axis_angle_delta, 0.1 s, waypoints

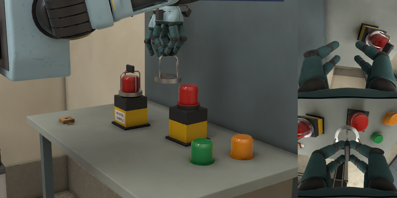R 481 10 289, -1 1 -100, 21 -98 -1, 5, tips 19 -11 129, 19 10 129, -19 11 129, -19 -11 129. L 585 215 255, 0 0 -100, -98 -18 0, 33, tips 19 24 131, 19 -25 131, -19 -24 131, -19 24 131. Base. Camera -269 -1104 453, 51 83 -23, 85 -52 0

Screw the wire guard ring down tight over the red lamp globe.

right position: 5.3 -3.4 0.0; rotation: -0.02 -0.03 1.00 14.8; gripper: 0.0; thumb: -0.1 2.4 -1.5; index: 0.0 -3.5 -2.6; middle: 0.0 -3.6 -2.7; ring: 0.0 3.6 -2.7
left position: 0.0 0.0 0.0; rotation: 0.20 0.04 0.98 0.3; gripper: 3.4; thumb: 0.0 0.0 0.0; index: 0.0 -0.1 0.0; middle: 0.0 0.0 0.0; ring: 0.0 0.0 0.0
base: 0.0 0.0 0.0
